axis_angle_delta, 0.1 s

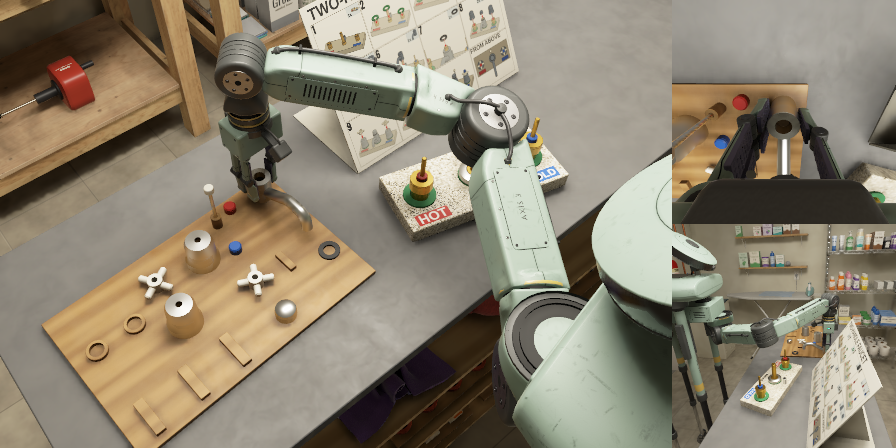R 781 -43 50, 0 0 -100, -10 -99 0, 37. Base. Camera 172 435 943, 40 -44 -80, -75 -66 -1

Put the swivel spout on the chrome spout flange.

position: 0.0 0.0 0.0; rotation: 0.80 0.50 -0.34 0.1; gripper: 2.8
base: 0.0 0.0 0.0
